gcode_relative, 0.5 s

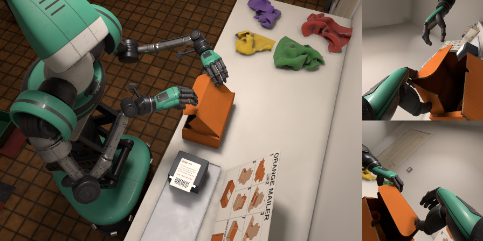R 452 64 1013, 64 32 -70, 54 46 70, 38, tips 15 21 124, 21 74 125, 4 73 125, -12 75 122, -28 76 109. L 528 241 939, 63 -50 -59, -17 65 -74, 53, tips 15 -13 124, 21 -81 126, 4 -80 126, -13 -81 122, -28 -83 109. Base. Camera 638 -665 2073, -15 51 -84, 96 28 0

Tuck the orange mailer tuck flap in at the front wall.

T1 G91 G1 X1.3 Y19.9 Z-4.7 A1.8 B11.9 C-16.5 S38.7
T2 G91 G1 X0.0 Y0.0 Z0.0 A0.0 B0.0 C0.0 S50.8
T2 M100 (thumb) 1.0 -0.1 0.0
T2 M100 (index) -0.1 0.7 -1.2
